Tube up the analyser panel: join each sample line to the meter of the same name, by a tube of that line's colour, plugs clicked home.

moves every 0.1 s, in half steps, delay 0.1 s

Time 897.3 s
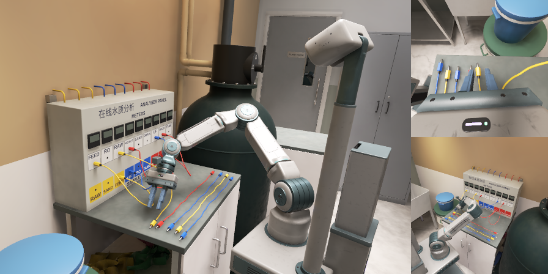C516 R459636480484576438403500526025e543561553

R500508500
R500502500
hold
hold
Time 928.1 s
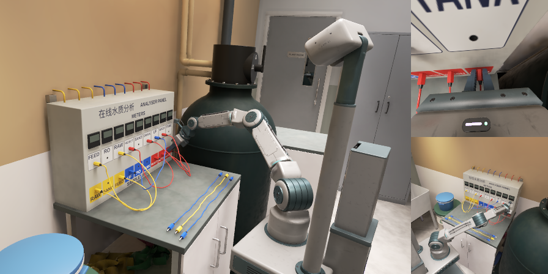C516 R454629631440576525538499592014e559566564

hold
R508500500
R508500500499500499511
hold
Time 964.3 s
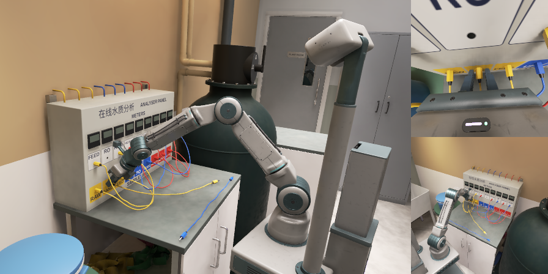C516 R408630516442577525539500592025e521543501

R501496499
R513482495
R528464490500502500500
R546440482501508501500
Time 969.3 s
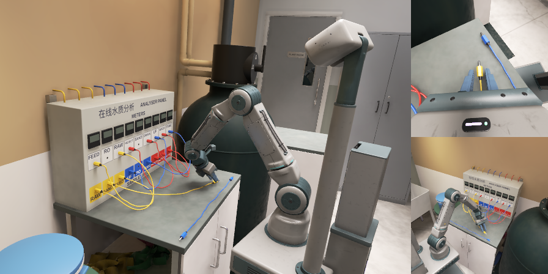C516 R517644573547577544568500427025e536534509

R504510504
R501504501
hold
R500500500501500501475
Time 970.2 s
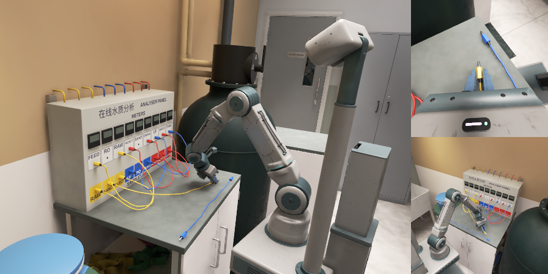C516 R518647574547577544568501427014e535535510

R497478500500498500500
R494452500500494500500
R482432499499482501500
R467428497496472502500
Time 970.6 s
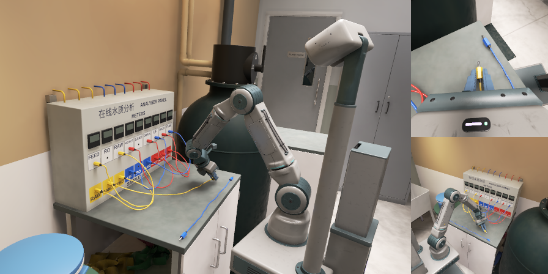C516 R516638574544577547573501431014e540531507

R457430496496464502500
R457436496497462503500
R455442496497460503500
R455446496496460502500
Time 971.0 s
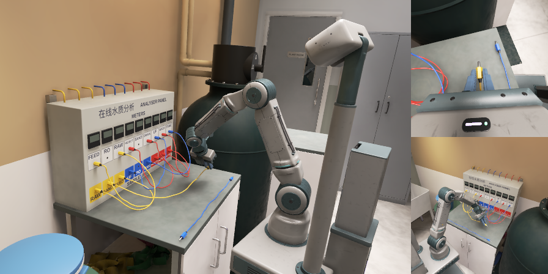C516 R507625573529579554588500453014e549526502

R453448495497460500500
R454452494497460500500
R454456494497460500500
R454460494499460501500
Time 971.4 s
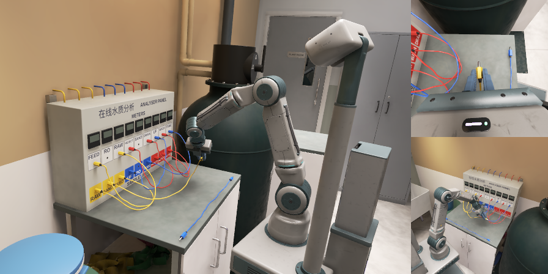C516 R497614571512580559598499480014e556522498

R453462492499460501500
R451466488499460501500
R453470489500462500500
R453472489500460500500
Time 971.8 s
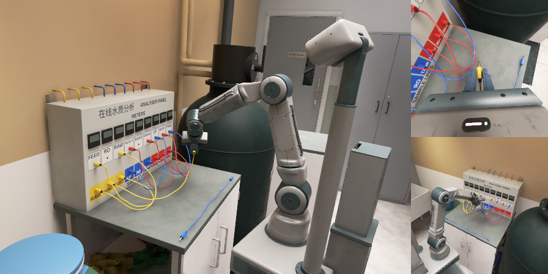C516 R487607569495580559600500509014e560521496

R451474488500460500500
R453476487500460500500
R451480485501460501500
R453482487501460501500
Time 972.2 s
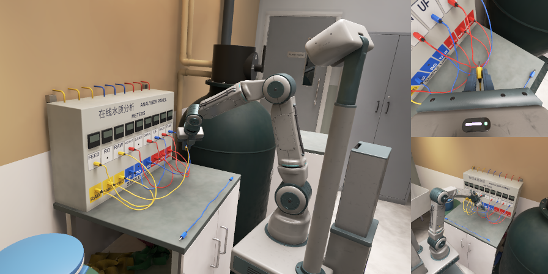C516 R477602566478580556593500537014e563520496

R453484484501460501500
R453486484501460501500
R451488482501460501500
R453492484501460501500
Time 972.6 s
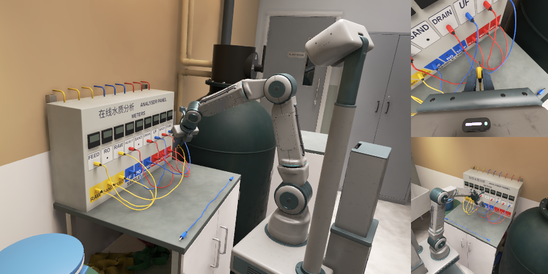C516 R467599563463579548578499562014e563520497

R451494482503460503500
R451494482502460504500
R448496482502460504500
R441502487503460503500
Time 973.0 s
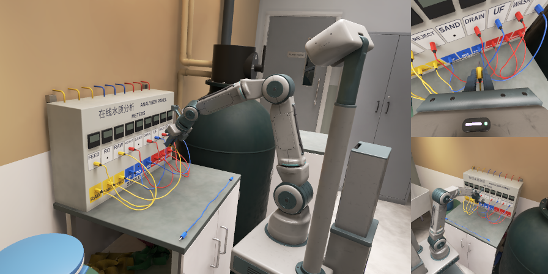C516 R458598559450578538561500580014e562521499

R425508496503464503500
R417514505500468503500
R427518512500480503500
R448516515e465526541
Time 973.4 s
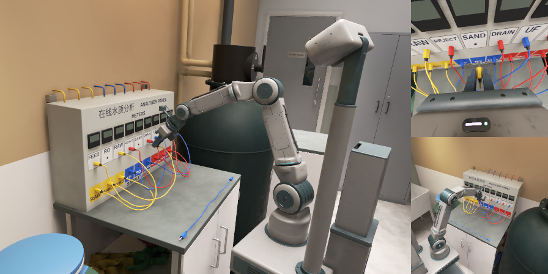C516 R442601559441577525539500592014e554526512

R469508510500498500500e478516524
R488504508e489508512
R496500502
hold
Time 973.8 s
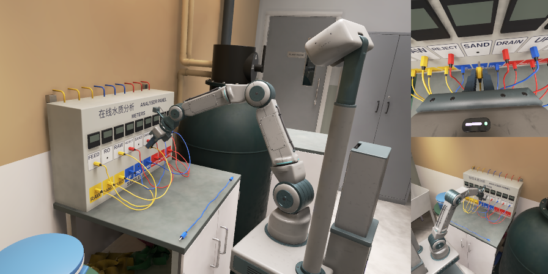C516 R437602561440577524538500592014e550529515

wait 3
R500500500
hold
hold
R486500506
R472500513501498501500
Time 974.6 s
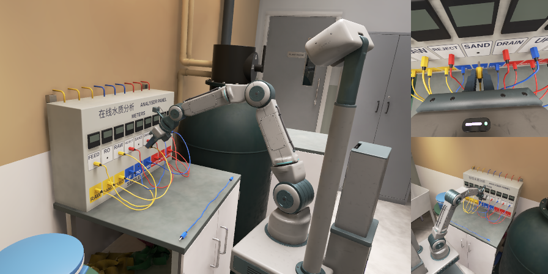C516 R436601561440576525538500592014e550529515

R467502516
R471500514
R471498511
R469500510500500503500
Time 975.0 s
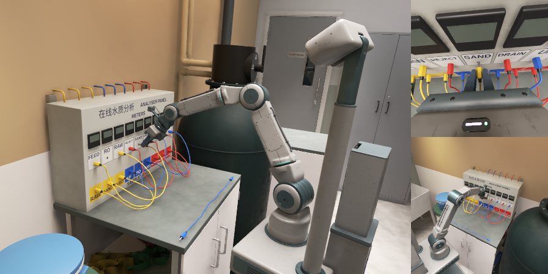C516 R430602564440577524537500593014e545533518

R465500514503500506500
R461500516
R455500516503498508500
R454502518503498511500
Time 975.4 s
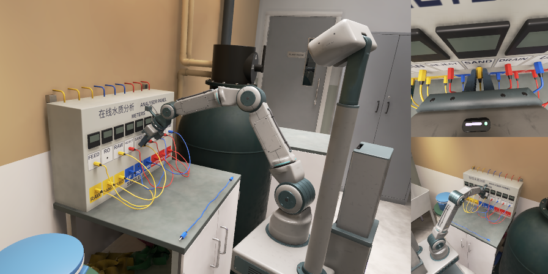C516 R428602565441577524537500593014e542535520

R461500513
R465500511
R480500507505500507500
R493500502502498504500
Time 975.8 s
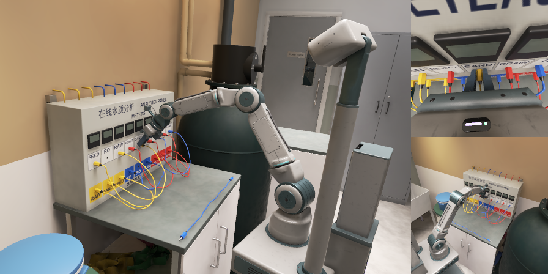C516 R427602565440576524537500593014e541535520

R501500499501498501500
R508500497
R508500497500500500500
hold
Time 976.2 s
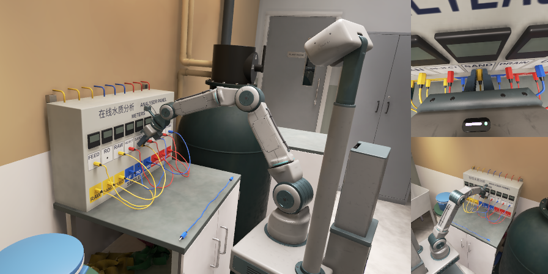C516 R427602565440576524537500593014e542534519

R510500498
hold
R510500498499500499511
hold
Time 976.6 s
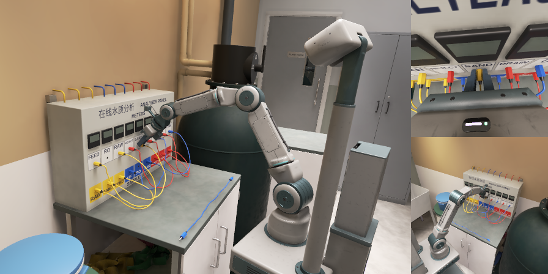C516 R427602565440576524537500593025e543534519

hold
hold
R503498500
R515482495
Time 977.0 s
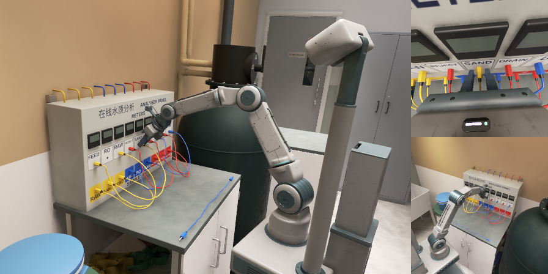C516 R428602565440576524537500593025e543534519

R532466489500502500500
R557458479500512500500
R577462473500524500500
R588476478500534500500
